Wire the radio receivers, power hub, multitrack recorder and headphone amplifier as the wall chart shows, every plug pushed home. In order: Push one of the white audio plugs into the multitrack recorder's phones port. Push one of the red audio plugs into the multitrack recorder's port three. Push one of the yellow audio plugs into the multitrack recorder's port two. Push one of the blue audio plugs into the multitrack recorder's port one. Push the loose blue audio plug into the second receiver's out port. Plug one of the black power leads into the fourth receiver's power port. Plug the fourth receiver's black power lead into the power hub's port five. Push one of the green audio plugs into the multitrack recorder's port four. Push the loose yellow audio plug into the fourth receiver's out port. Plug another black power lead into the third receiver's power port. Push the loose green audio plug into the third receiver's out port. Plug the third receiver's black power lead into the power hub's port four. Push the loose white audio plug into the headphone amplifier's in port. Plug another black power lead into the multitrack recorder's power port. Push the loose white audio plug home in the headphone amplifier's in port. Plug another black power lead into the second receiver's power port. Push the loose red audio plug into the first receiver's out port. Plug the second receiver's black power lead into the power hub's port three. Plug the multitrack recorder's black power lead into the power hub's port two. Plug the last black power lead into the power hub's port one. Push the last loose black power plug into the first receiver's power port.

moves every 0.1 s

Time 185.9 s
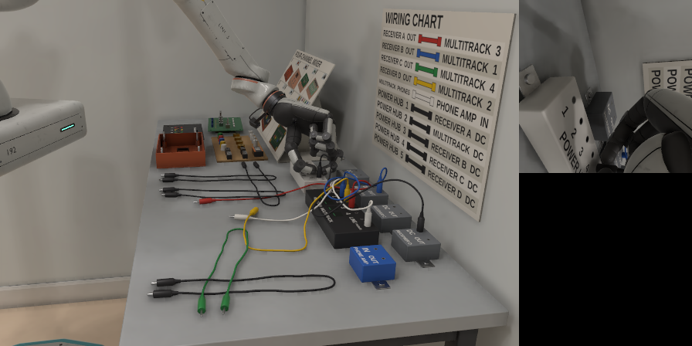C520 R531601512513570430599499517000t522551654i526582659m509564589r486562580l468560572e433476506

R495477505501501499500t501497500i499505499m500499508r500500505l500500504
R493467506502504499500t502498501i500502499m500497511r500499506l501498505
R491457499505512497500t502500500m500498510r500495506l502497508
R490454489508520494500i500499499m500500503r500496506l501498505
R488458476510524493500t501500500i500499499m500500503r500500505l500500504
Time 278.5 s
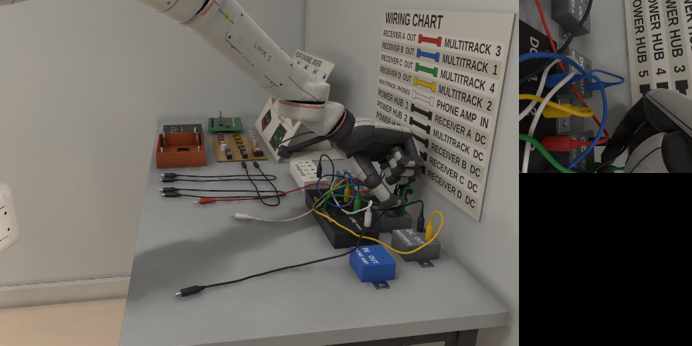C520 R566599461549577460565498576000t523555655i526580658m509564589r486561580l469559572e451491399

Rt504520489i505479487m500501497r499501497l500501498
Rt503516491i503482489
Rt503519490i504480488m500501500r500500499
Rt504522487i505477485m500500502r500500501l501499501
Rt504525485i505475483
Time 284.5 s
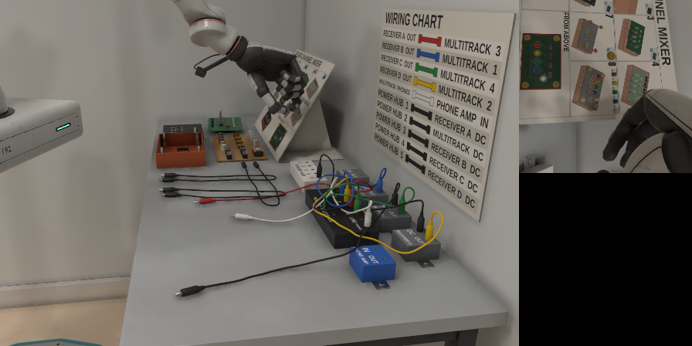C520 R516573548550577460565498576004t524548654i525586657m509562605r486557594l470555585e411445498

hold
hold
hold
R498499495499501499500
R496499489497502499500
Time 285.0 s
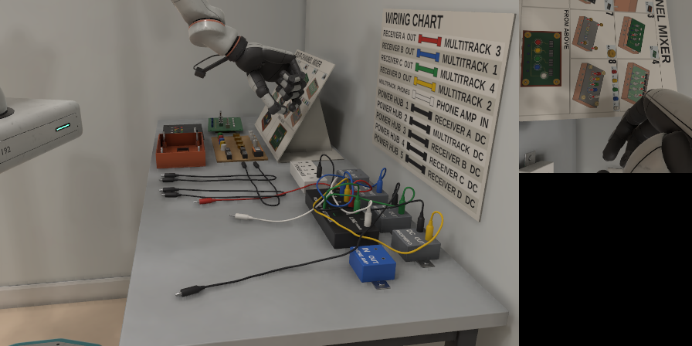C520 R516573546550576459566498575004t524548654i525586657m509562605r486557594l470555585e411445498

R493500478493503498500
R491501467488505498500
R489502458483508498500
R488503451479511500500
R488503448475513504500
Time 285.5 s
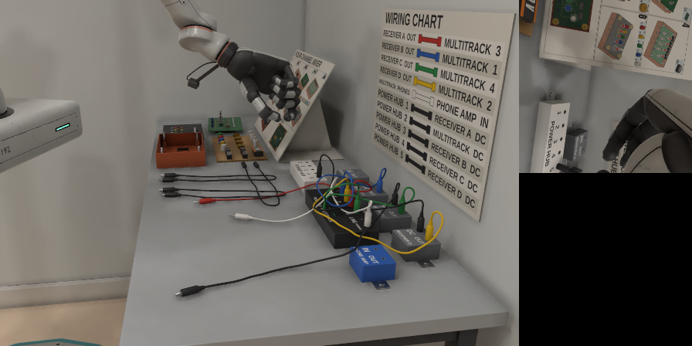C520 R511573523543560433575517564004t524548654i525586657m509562605r486557594l470555585e410444499

R488503449474513508500
R489503452475513512500
R490503453476513515500
R491503454479513520500
R492503457483512523500
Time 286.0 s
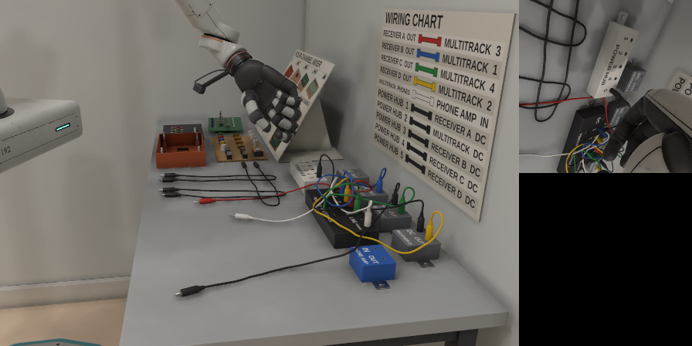C520 R504573496512533406574560531004t524548654i525586657m509562605r486557594l470555585e417452501

R492501458486510525500
R492501458490510527500
R492501458494509528500
R493501459498508529500
R493499460502507529500
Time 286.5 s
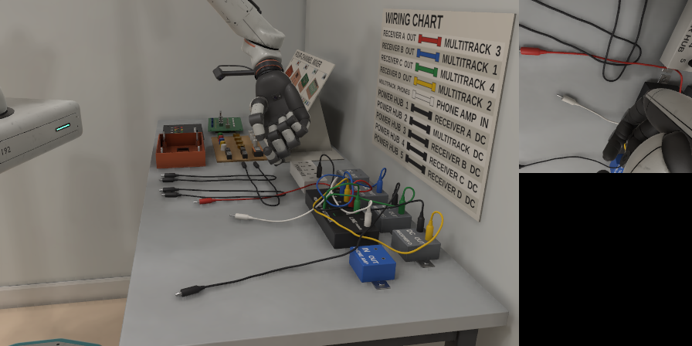C520 R499573474484519403535593513004t524548654i525586657m509562605r486557594l470555585e429461495

R493499459505506529500
R492499459509505527500
R492498459513505526500
R492497460516503524500
R492497459519503523500
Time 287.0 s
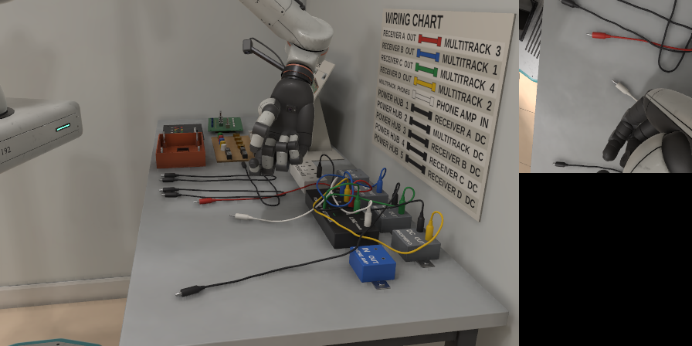C520 R494573453467529410488593534004t524548654i525586657m509562605r486557594l470555585e439466479

R491498459521502520500i501499500
R492499458523501517500
R491502457525501515500i500499500
R491507458527501512500i499500500
R491513459528500509500
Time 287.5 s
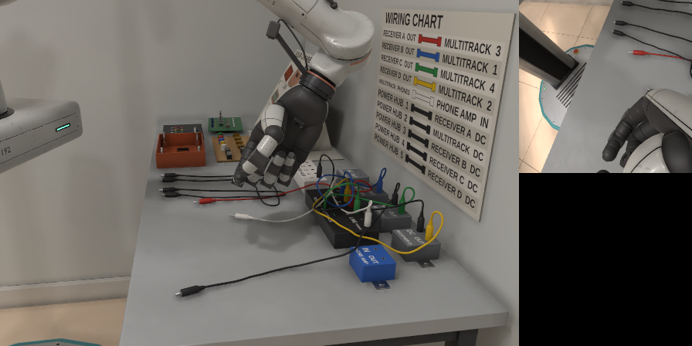C520 R489577432455557431465560572004t524548654i525585657m509562605r486557594l470555585e443470458

R491518460528500506500
R491524463528500503500
R491529464529499500500
R489533467528499497500
R488533471525499495500
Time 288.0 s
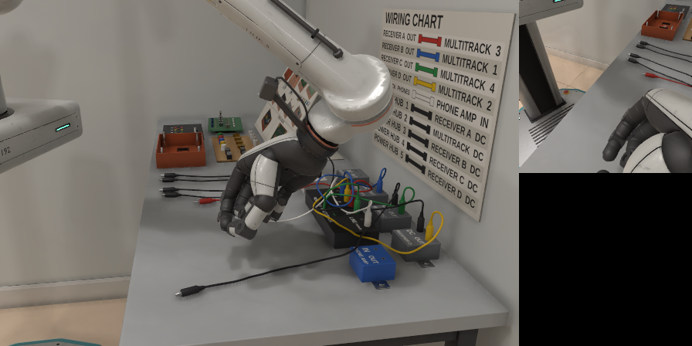C520 R484593416455584470464513592004t524548654i525585657m509562605r486557594l470555585e445482434

R487530477519500494500
R487525485513500495500
R490517492507500497500
R494509497
R498503499
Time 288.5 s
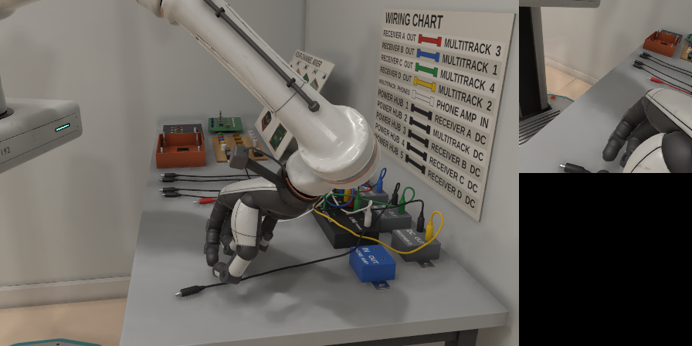C520 R479604411460591486464499593004t524548654i525585657m509562605r486557594l470555585e443489424

hold
R499499500
hold
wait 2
R499500501
hold
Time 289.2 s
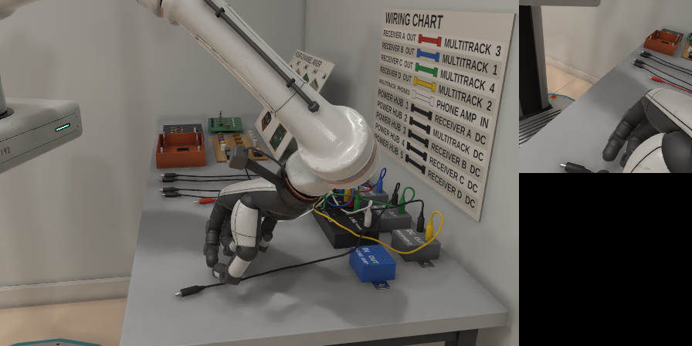C520 R479604411460591486464499593004t524548654i525585657m509562605r486557594l470555585e443489424

Ri501500500
R499499501
hold
Ri499500500
R498500499
R495501498500499500500
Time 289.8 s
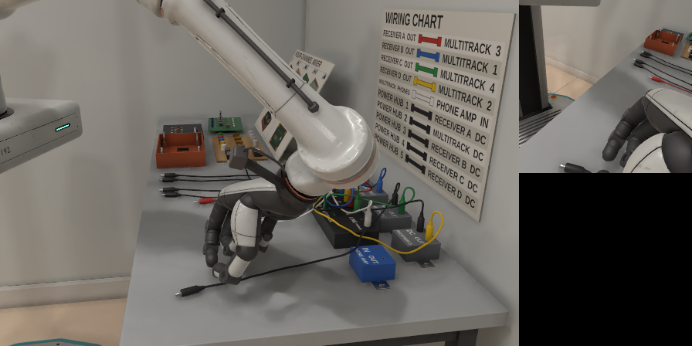C520 R479604411460591486464499593004t524548654i525585657m509562605r486557594l470555585e443489424

R490502497
R484504495500498500500
R483508494
R485512494500499499500
R490512496500499500500
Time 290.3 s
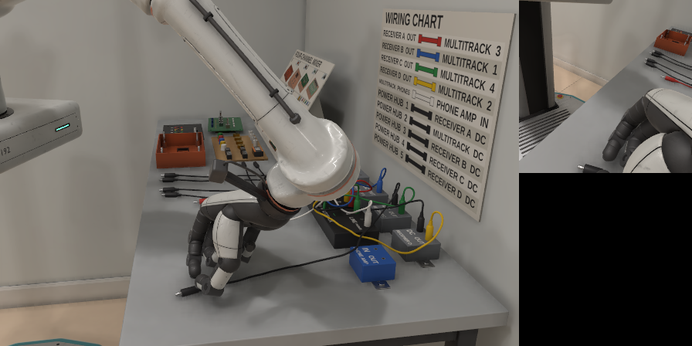C520 R472609408461591485462499592004t524548654i525585657m509562605r486557594l470555585e442486422

R495509498500499500500
R498505500
hold
hold
R500499500
Rt500504501i501495500
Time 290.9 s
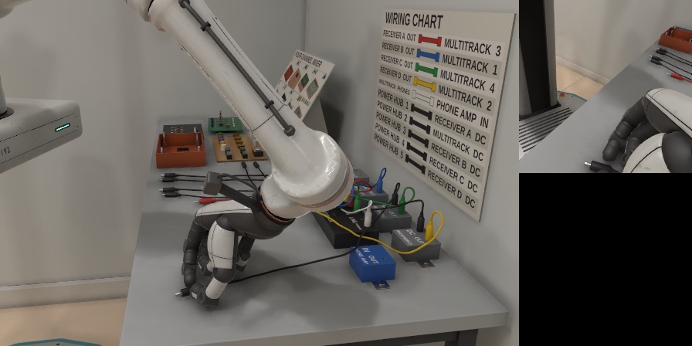C520 R471611408461591484461499592004t524548654i525585657m509562605r486557594l470555585e442488422

hold
Rt500504500i501495500
Rt500504500i500495500
Ri500495500
Rt500499499i500499499
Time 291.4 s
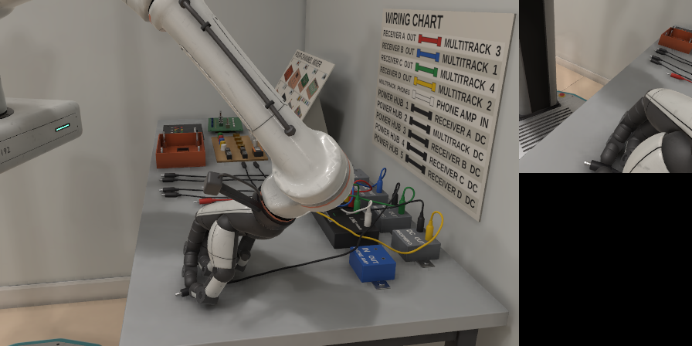C520 R471611408461591484461499592000t524553655i526579658m509562605r486557594l470555585e442488422

Rt500501498i500497498m500500498r500501498l500500498
Rt501502497i501497497m500500495r500500496l501500496
R499498500t500504498i500496498r500500496
R499496500m500500495r500500496l501501496
R499493500t500503499i500498499m500500496r500500496l501501496
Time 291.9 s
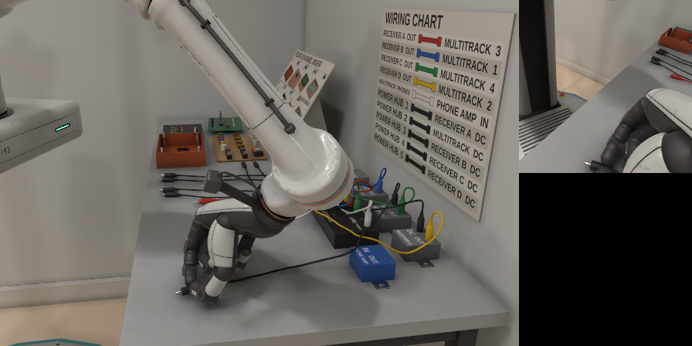C520 R471611408461591484461499592000t524552654i526579656m509562600r486557590l470556581e442487422

R499489500t500502500m500500496r500501496l500501497
R499489500l500501498
Rr499502498
Rr499501499
hold
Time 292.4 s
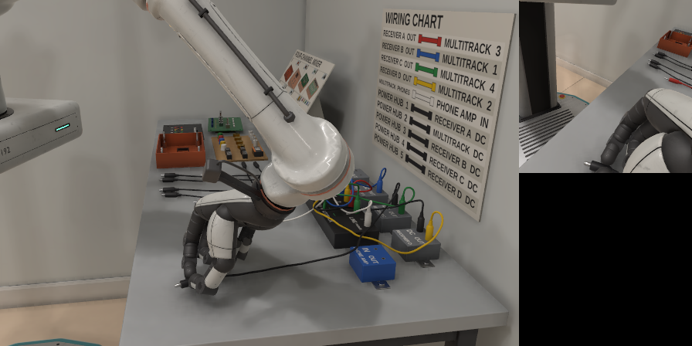C520 R471607407461591484461499592000t524552655i526579656m509562596r486558585l470557577e441485422

R499499501
R499496501t501504498i501496499m500500499r500501499
R499492500t501505497i501496498m500501497r500501497l500501498
R502483500500501499500t501506498i501495498m500500496r500501496l500501497
R507471501499503498500m500500496l500501497
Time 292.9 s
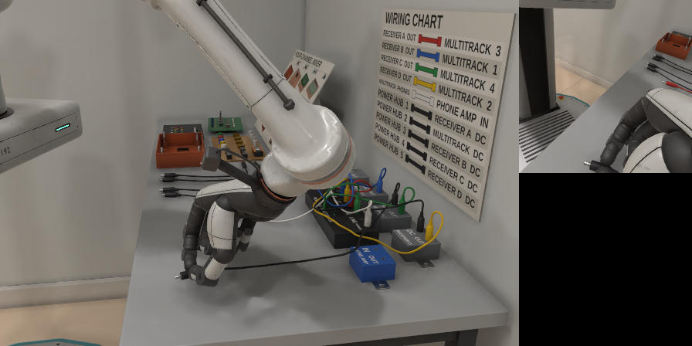C520 R472602408462591484462500592000t525552655i526578657m509563593r486559582l469558575e440482423

R513458502498505497500t500506497m500501496r500501497l500501497
R520451504497506495500t500506497r500502498
R525447504496508494500i501494497
R527446505496510493500i501495497r499502499
R528446504496511492500i501494497
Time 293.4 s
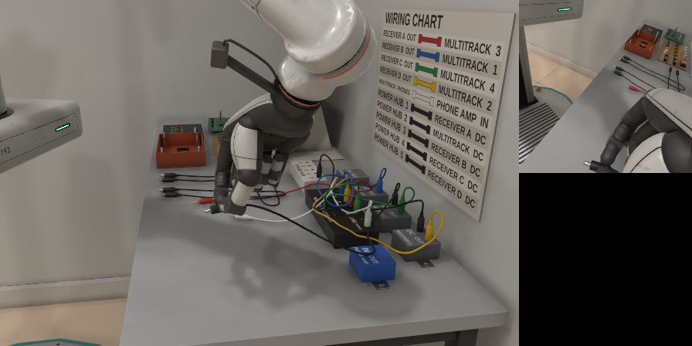C520 R485575409470594483477510597000t524553655i526579657m509564590r486561580l469559572e434466427

R528446505496511492500
R529447506496511491500t501507497i501493497
R530449508496511491500t501508496i501492496
R533450510495512491500t501509495i502491495
R535452513495511491500t501511495i502490495
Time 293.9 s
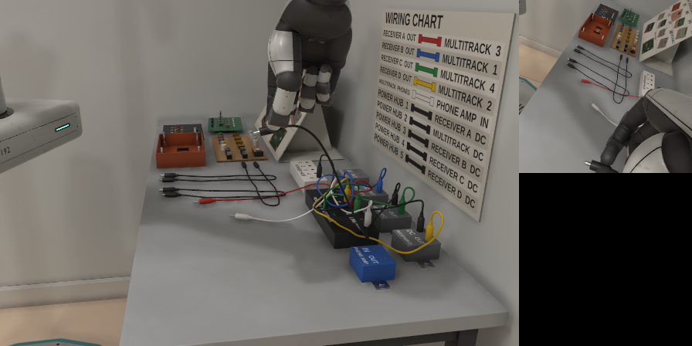C520 R504547413481596479501521598000t525553655i526578657m509564589r485561580l468559572e428454431

R538454516496511490500t501512494i502489494
R538457517496510491500
R538459517496509492500
R537461517496508492500
R532466515497506493500
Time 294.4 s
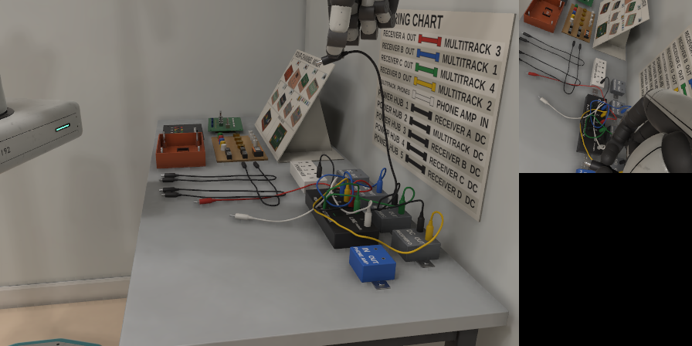C520 R524526421490596475520527594000t524553655i526578657m509564589r485561580l468559572e430454437

R525473511498504495500
R518482507499502497500
R511489504
R504495502
hold
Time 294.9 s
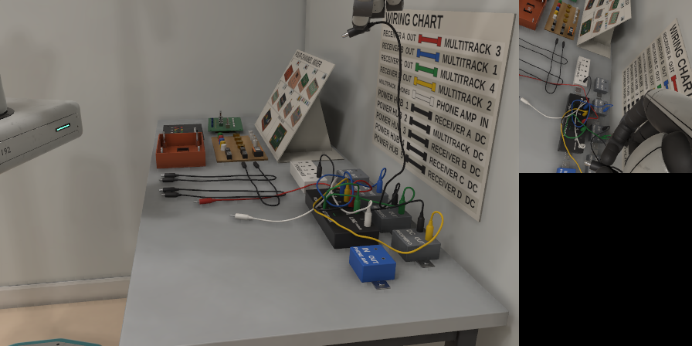C520 R533517425493596474525527593000t524553655i526578657m509564589r485561580l468559572e436461438

Rt501508496i502492496m500500499r500500499
R499499499t500505497i501495497
hold
hold
hold
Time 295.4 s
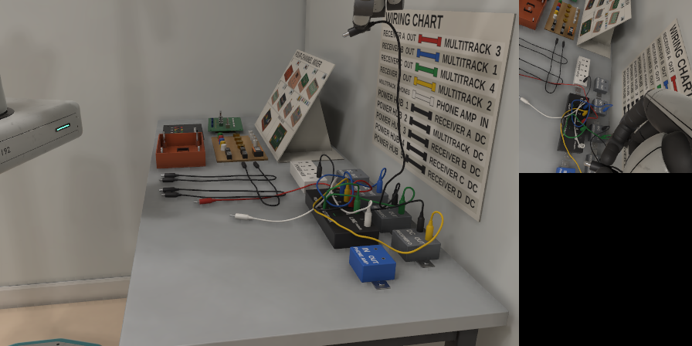C520 R533517425493596474525527593000t524552655i526578657m509564589r485561579l468559572e436461438

R498501504
R497501510499501500500
R496503522497503501500
R494505534496506503500t500506497
R491509545492510505500
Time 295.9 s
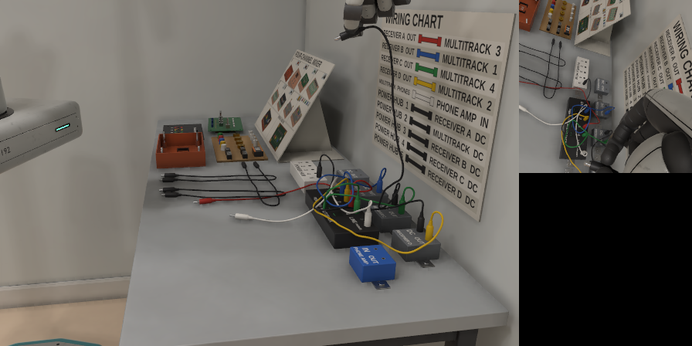C520 R532519434489595471529531591000t524552655i526578657m509564589r485561579l468559572e433456443

R489511551489514505500t501507497i502493497
R484514553486516504500t501508496i502492496
R480517550485517503500t501510495i501491495
R475521547484517500500t501511495i501490495
R473522541483516497500t501512494i502489494
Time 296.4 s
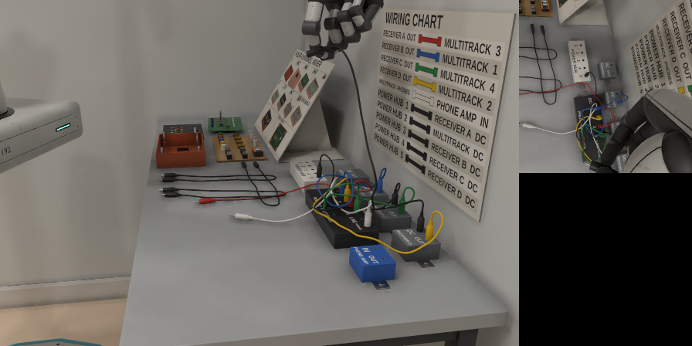C520 R520529462469581451552558563000t524552655i526578657m509564589r485561579l468559572e425445461

R473523537483515495500
R475524534484514493500
R476526532484512490500
R476528531485510488500
R478529530487509487500
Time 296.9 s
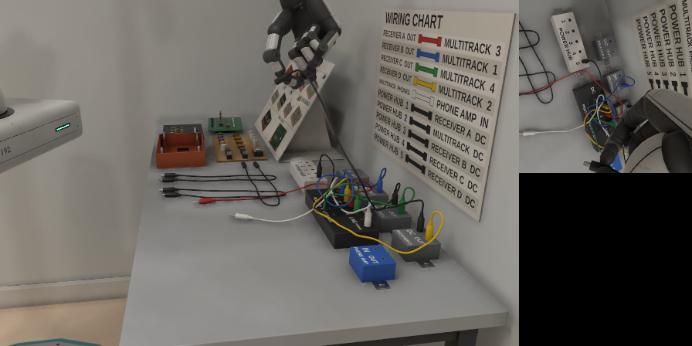C520 R507543480467569436574561528000t524553655i527578657m509564589r485561579l468559572e416439475

R480530529488508485500
R483532530489506484500
R487535532491505482500
R495537534492503481500
R504537535494501480500
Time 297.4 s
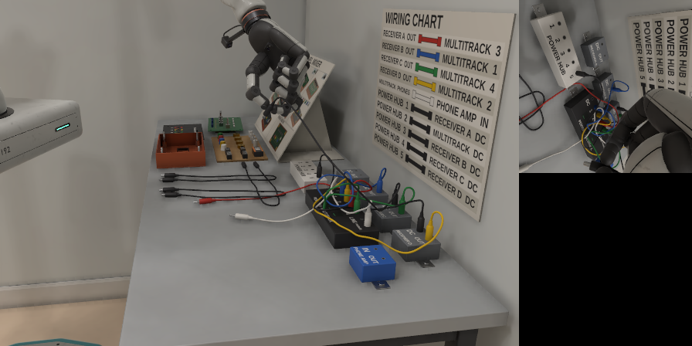C520 R502562497482565426592537510000t524553655i527578657m509564589r485561579l468559572e414442490

R514537535497500480500
R523536533500498481500
R531533528502497483500
R536531522503496485500
R537530515504496488500
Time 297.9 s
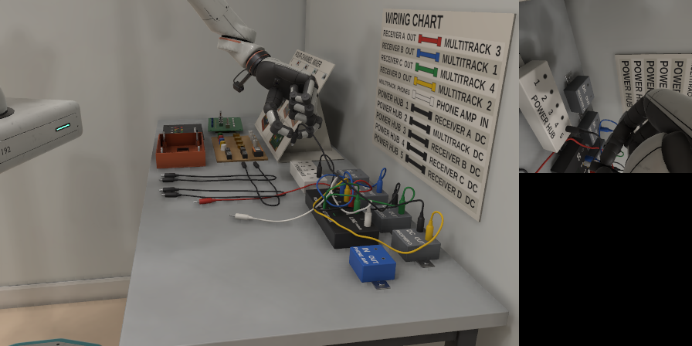C520 R519581513505567426599508513000t524553655i527578657m509564589r485561579l468559572e422459504

R535530509505496490500
R528528505504497493500
R519523502
R511516500
R506508498
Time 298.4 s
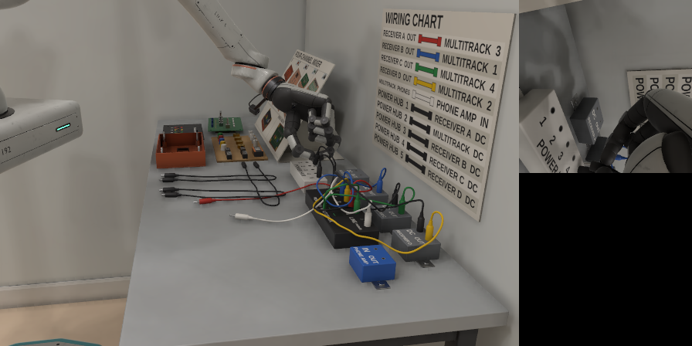C520 R531594516512570429599500516000t524553655i527578657m509564589r485561579l468559572e430473507

R502502498
Rt501508496i501492496
Rt500505497i500495497
hold
hold
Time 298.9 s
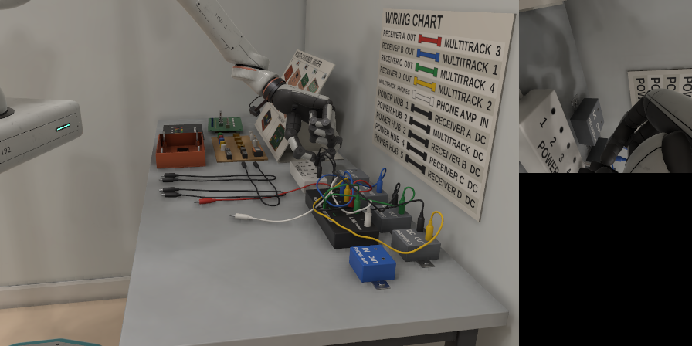C520 R531594516512570429599500517000t524552655i526578657m509564589r485561579l468559572e430474507

Rt501506498
hold
R499498498
hold
hold
hold
